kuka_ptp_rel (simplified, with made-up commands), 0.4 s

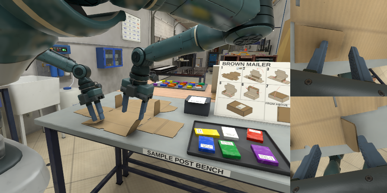R joints 81 39 -103 112 79 -64 79, 388 -89 945, 1 21 -98, -6 -98 -21, 66. L joints 77 41 -109 105 82 -48 61, 396 94 888, -1 -35 -94, -5 -93 35, 38. Torso joints 494. Base. Camera -108 -389 1157, 87 43 -25, 45 -89 0

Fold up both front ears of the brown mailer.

R: PTP_REL {A1 -3.19, A2 -3.69, A3 1.45, A4 -2.58, A5 -1.21, A6 4.06, A7 0.84}
R: GRIP(38.7)
L: PTP_REL {A1 0.10, A2 -0.30, A3 0.00, A4 0.07, A5 -0.24, A6 -0.18, A7 0.52}
L: GRIP(37.9)
SET_base({forward 0.0, left 0.3, turn_left 0.04})
